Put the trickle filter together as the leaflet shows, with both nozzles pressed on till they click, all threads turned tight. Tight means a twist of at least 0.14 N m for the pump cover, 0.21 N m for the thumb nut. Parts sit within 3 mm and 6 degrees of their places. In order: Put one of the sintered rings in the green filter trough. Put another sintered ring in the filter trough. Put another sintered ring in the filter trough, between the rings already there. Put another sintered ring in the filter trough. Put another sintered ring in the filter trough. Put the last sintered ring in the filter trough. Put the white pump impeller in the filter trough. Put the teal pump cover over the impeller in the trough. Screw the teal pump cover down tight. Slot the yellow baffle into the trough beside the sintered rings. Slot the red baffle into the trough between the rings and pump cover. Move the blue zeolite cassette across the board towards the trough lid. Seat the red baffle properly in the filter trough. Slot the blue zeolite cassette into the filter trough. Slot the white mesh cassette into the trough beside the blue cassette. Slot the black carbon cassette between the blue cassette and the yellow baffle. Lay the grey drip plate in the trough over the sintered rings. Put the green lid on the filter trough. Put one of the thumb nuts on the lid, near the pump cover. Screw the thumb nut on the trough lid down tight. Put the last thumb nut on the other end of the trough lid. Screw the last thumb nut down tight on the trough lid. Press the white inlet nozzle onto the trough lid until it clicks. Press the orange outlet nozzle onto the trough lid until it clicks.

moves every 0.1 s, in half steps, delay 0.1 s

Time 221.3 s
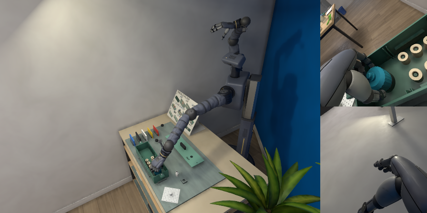C532 R607599657438573529422440484096t515488623i521606624m504606625r487607622l472604602e659628711 L467787487499600502585500552039t517490625i515417626m506457573r490460565l479460558e537717557

L501502505513420513500
L505500503511412516500
L505502503509414517500
L504502505504416516500m501501499
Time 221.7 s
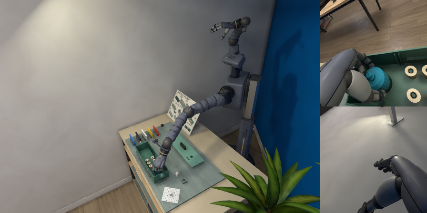C532 R607599657438573529422440484096t515488623i521606624m504606625r487607622l472604602e659628710 L467787488486599508544499590039t517490625i515417626m506456573r490460565l479460558e534720567

L504502505501418517500
L504500505499420518500t499496500i500504500m500500502r500500501l500501501
L505500503497432517500i500505500e504526509
L504502505497450512500i499500500l500500501
